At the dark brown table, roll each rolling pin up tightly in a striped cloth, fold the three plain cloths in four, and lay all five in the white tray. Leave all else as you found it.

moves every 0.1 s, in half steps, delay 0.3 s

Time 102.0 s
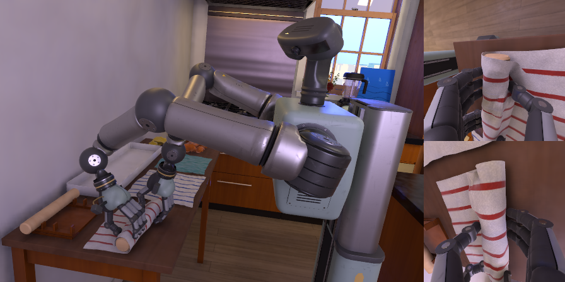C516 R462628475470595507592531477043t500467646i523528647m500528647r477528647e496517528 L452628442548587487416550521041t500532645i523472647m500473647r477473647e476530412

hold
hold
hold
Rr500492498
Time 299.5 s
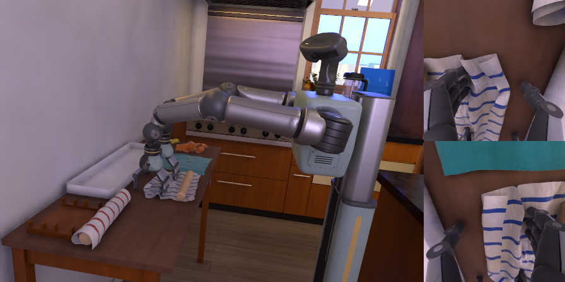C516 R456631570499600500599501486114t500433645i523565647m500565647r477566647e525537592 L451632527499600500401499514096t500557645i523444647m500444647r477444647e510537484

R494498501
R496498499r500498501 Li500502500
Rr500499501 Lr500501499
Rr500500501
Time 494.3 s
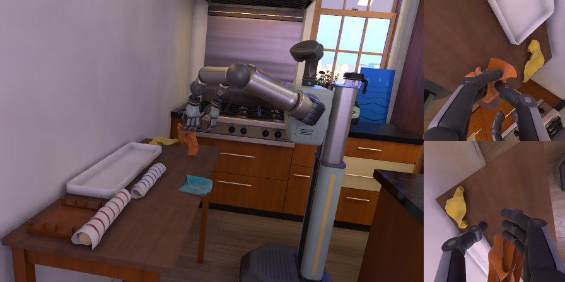C516 R498600680458591506577539450026t500478645i523521647m500521647r477522647e564517737 L476593639480593530441464572000t500508645i523505644m500492649r477477645e531515555

R517506452486528514500e478488457
R515508452486530514500e476490454
R515508450484530516500e477480442
R515506450482530516500e478482439
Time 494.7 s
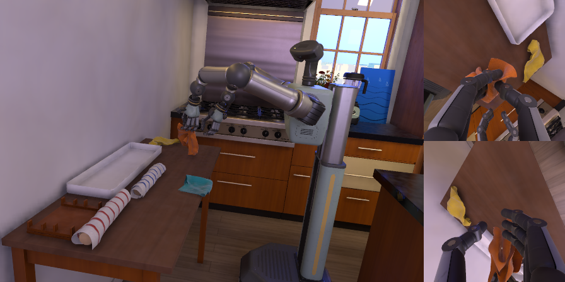C516 R502602670450586507561541432026t500478645i523521647m500521647r477521647e560513729 L476593639480593530441464572000t500508645i523505644m500492649r477477645e531515555

R515506448482530516500e477484432
R515508450482530516500e478486424
R513508451480530515500e482488425
R510508453480528515500e484492425
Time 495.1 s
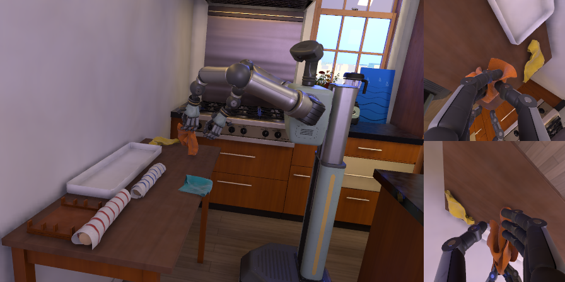C516 R504604658442581508539537416026t500478645i523521647m500521647r477521647e555509715 L476593639480593530441464572000t500508645i523505644m500492649r477477645e531515555

R510508455480528515500e488490422
R510508459480526515500e494488421
R507508461480522513500e500488423
R505508464482520512500e498498437
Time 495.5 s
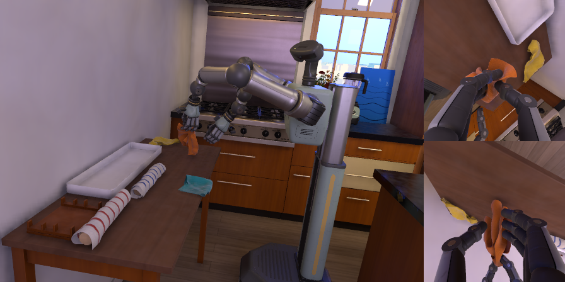C516 R506606648435575510516526405026t500478645i523521647m500521647r477521647e551506697 L476593639480593530441464572000t500508645i523505644m500492649r477477645e531515555

R502508470484518512500
R495508475487516510500
R491508479487512508500
R484510482489512509500
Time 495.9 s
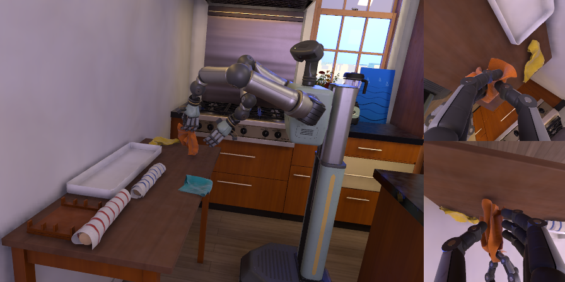C516 R507608640429570510499514401026t500478645i523521647m500521647r477521647e551505682 L476593638480593530441464572000t500508645i523505644m500492649r477477645e531515555

R478510483489510509500
R476510487491508509500
R473508490491508507500
R485504494
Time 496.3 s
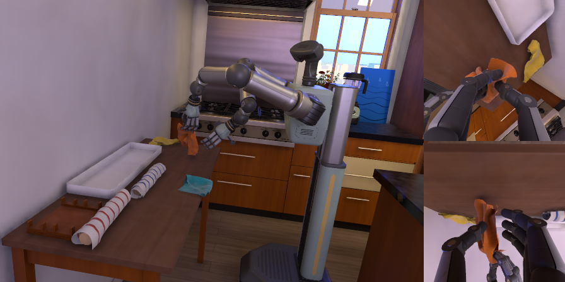C516 R503610635426566511489504401026t500478645i523521647m500521647r477521647e549510677 L476593638480593530441464572000t500508645i523505644m500492649r477477645e531515555

hold
hold
R504498503
hold
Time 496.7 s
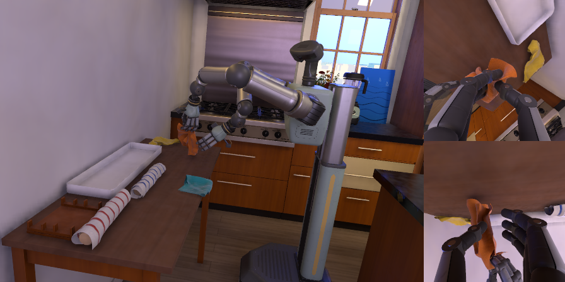C516 R499612634425565511486500401026t500478645i523521647m500521647r477521647e548512676 L476593638480593530441464572000t500508645i523505644m500492649r477477645e531515555

hold
R503498506
hold
hold
hold
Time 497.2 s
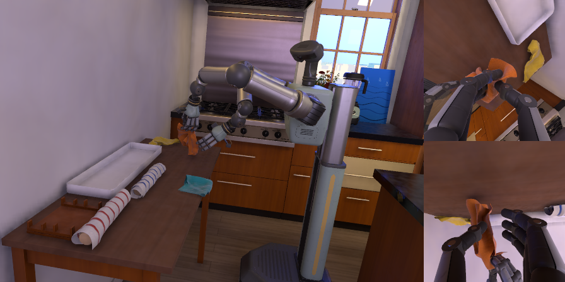C516 R499612634424565511486500401026t500478645i523521647m500521647r477521647e548512676 L476593638480593530441464572000t500508645i523505644m500492649r477477645e531515555

hold
hold
R492506503
R479514505
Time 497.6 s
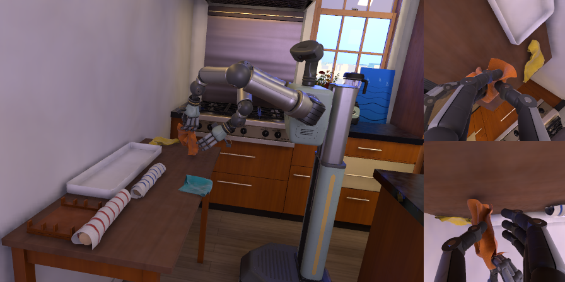C516 R499612635424565511486500401026t500478645i523521647m500521647r477521647e548512677 L476593638480593530441464572000t500508645i523505644m500492649r477477645e531515555

R473518506
R473518504e494514503
R477514505
R481512506
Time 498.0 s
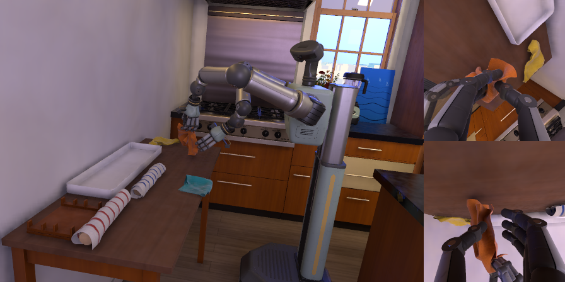C516 R495614635424565511486500401026t500478645i523521647m500521647r477521647e547515678 L476593638480593530441464572000t500508645i523505644m500492649r477477645e531515555

R487508504
R494504501
hold
hold
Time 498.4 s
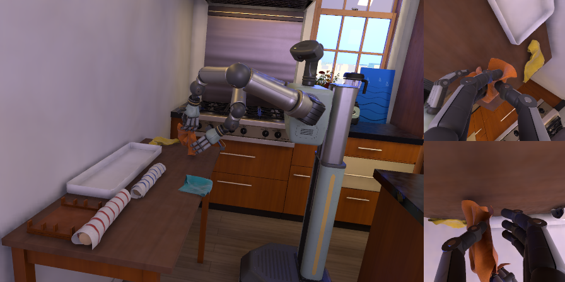C516 R490617636425565511486500401026t500478645i523521647m500521647r477521647e546517678 L476593638480593530441464572000t500508645i523505644m500492649r477477645e531515555

hold
R502498502
hold
Rt500502500i500498500m500498500r500498500
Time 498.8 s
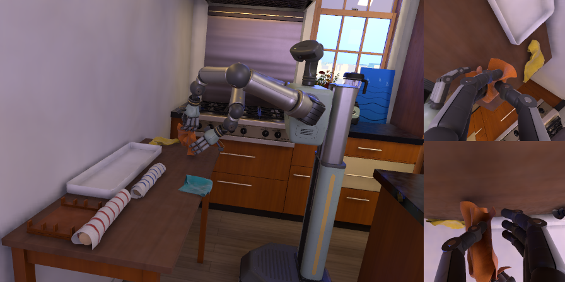C516 R489618636425565511486500401026t500478645i523521647m500521647r477521647e546517678 L476593638480593530441464572000t500508645i523505644m500492649r477477645e531515555

R504498503t500505500i500495500m500494500r500494500
R503498504i500495500
R503498506t500505500i500494500m500494500r500494500
R503498506t500505500i500494500m500494500r500494500
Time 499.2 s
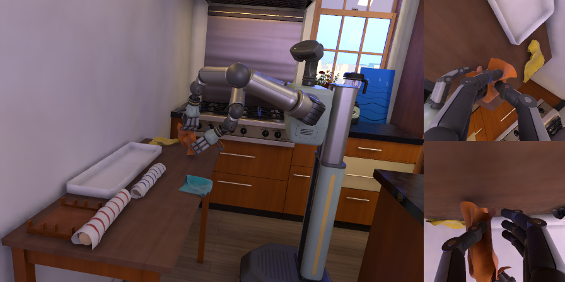C516 R489618636425565511486500401023t500479645i523519647m500519647r477519647e546517679 L476593638480593530441464572000t500508645i523505644m500492649r477477645e531515555

R503498504t500505500i500494500m500494500r500494500
R503498504t500505500i500494500m500494500r500494500
R503498506t500505500i500494500m500494500r500494500
Rt500505500i500494500m500494500r500494500
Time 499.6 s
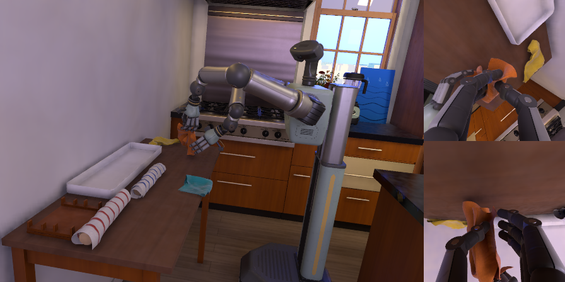C516 R490618637424565511486500401010t500485645i523513647m500512647r477512647e546517679 L476593638480593530441464572000t500508645i523505644m500492649r477477645e531515555

R503498504t500505500i500494500m500494500r500494500
Rt500505500i500494500m500494500r500494500
Rt500506499i500494499m500493499r500495499
Rt500507499
